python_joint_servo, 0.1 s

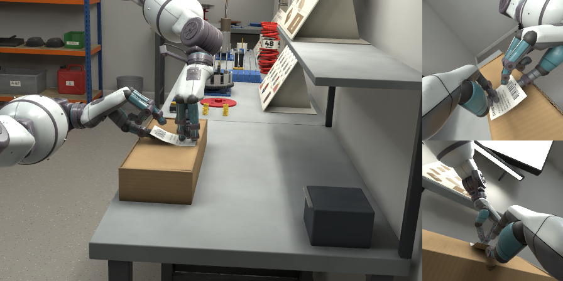R joints 82 33 -96 121 -47 -100 105, 666 -11 854, 87 0 -50, 49 -22 84, 10, tips 21 35 153, 24 76 155, 9 53 87. L joints 121 33 -108 89 120 -44 -51, 744 -5 834, 1 0 -100, 1 100 0, 0, tips 19 -65 142, 33 -59 153, 4 -60 153. Torso joints 392. Base. Camera 849 -1324 1221, -3 96 -29, 100 5 4
right.servo_j([1.430, 0.582, -1.683, 2.120, -0.827, -1.747, 1.841])
right.gripper.move(0.010)
right.move_thumb(0.021, 0.035, 0.153)
right.move_index(0.024, 0.076, 0.155)
right.move_middle(0.009, 0.053, 0.087)
left.servo_j([2.119, 0.568, -1.888, 1.551, 2.102, -0.772, -0.890])
left.gripper.move(0.000)
left.move_thumb(0.019, -0.065, 0.142)
left.move_index(0.033, -0.059, 0.153)
left.move_middle(0.004, -0.060, 0.153)
torso.move(0.392)
base.move(0.000, 0.000, 0.000)

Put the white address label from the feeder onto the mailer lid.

right.servo_j([1.416, 0.583, -1.679, 2.133, -0.841, -1.754, 1.829])
right.move_thumb(0.020, 0.035, 0.153)
right.move_index(0.024, 0.077, 0.155)
right.move_middle(0.009, 0.052, 0.090)
left.servo_j([2.110, 0.566, -1.893, 1.546, 2.098, -0.769, -0.895])
left.gripper.move(0.001)
left.move_thumb(0.016, -0.052, 0.148)
left.move_index(0.035, -0.069, 0.157)
left.move_middle(0.002, -0.066, 0.156)
